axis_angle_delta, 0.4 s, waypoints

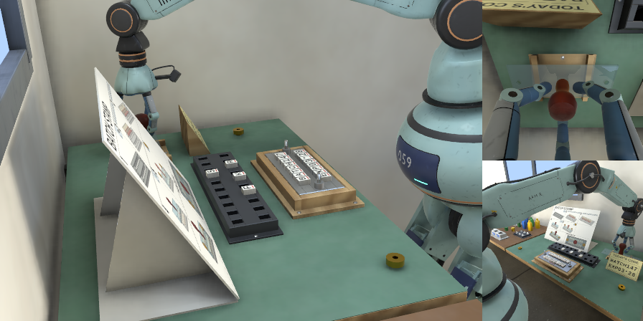R 589 -309 892, 0 0 -100, 56 83 0, 40, tips 0 -28 147, 24 14 147, -24 14 147. Base. Camera 741 941 1307, -27 -88 -38, -95 32 -5

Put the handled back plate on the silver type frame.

gripper: 2.4; thumb: 0.0 0.8 0.0; index: -0.7 -0.4 0.0; middle: 0.8 -0.5 0.0
base: 0.0 0.0 0.0
